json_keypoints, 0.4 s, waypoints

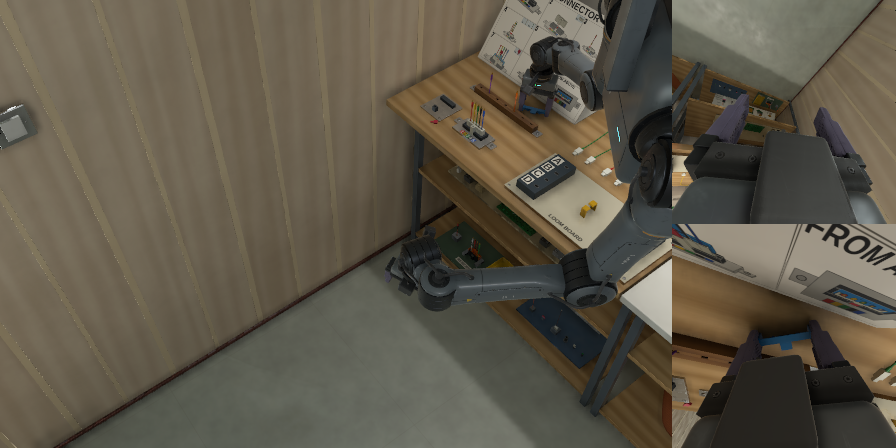R 111 -671 16, 0 0 -100, -95 31 0, 68. L 446 102 136, 10 -28 -95, 90 -39 21, 94. Base. Camera 424 1053 1496, 12 -63 -76, -99 -12 -6
{"right": {"points": [111.3, -670.7, 136.0, 152.8, -684.1, 15.8, 68.8, -657.0, 16.2]}, "left": {"points": [434.1, 136.3, 250.1, 497.0, 80.0, 147.6, 395.0, 124.8, 123.7]}, "base": [0.0, 0.0, 0.000]}

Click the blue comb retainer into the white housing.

{"right": {"points": [117.3, -639.4, 164.3, 153.4, -654.2, 44.2, 81.8, -621.9, 44.4]}, "left": {"points": [434.1, 136.5, 250.2, 497.1, 80.2, 147.6, 395.0, 125.0, 123.7]}, "base": [-0.1, 0.0, 0.000]}
